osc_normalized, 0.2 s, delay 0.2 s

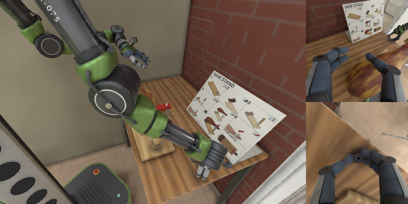R 370 -548 19, 0 0 -100, -98 -20 0, 16, tips 0 -15 143, 12 18 145, -12 18 146. L 564 -58 316, 35 -74 -58, -91 -42 0, 41, tips 0 30 145, 12 -28 147, -12 -29 146. Base. Camera -18 -585 646, 62 50 -61, 63 -78 0

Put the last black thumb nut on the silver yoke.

[0.000, 0.034, 0.224, -0.107, 0.006, 0.257, 0.99, 0.000, 0.000, 0.000, 0.000, 0.001, 0.009, 0.000, 0.000, 0.000, 0.000, 0.000, 0.000, 0.000, 0.000, 0.000, 0.35, 0.000, 0.000, 0.000, 0.000, 0.000, 0.000, 0.000, 0.000, 0.000, 0.000, 0.000, 0.000]
